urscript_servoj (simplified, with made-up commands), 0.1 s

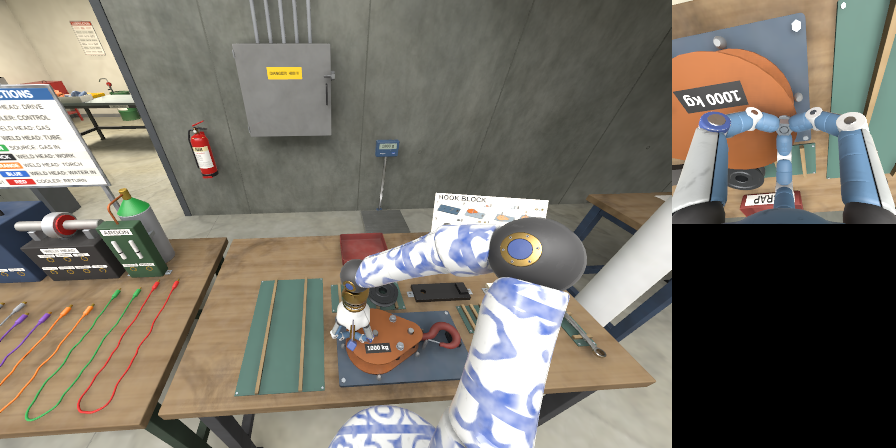R joints 36 36 64 127 -48 46 6, 402 104 70, 1 0 -100, 59 81 0, 12, tips 0 -14 131, 12 7 132, -12 7 132. Torso joints 579. Base. Camera 27 152 746, 80 0 -60, -1 -100 0
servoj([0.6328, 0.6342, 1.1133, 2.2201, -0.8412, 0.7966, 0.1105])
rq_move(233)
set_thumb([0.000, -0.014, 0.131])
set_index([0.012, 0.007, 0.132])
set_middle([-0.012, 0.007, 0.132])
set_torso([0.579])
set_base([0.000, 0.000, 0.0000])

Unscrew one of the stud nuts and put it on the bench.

servoj([0.7031, 0.7182, 1.2145, 2.2213, -0.9348, 0.8708, -0.3413])
rq_move(255)
set_thumb([0.000, -0.010, 0.128])
set_index([0.005, 0.002, 0.127])
set_middle([-0.004, 0.002, 0.126])
set_base([0.000, 0.000, 0.0001])
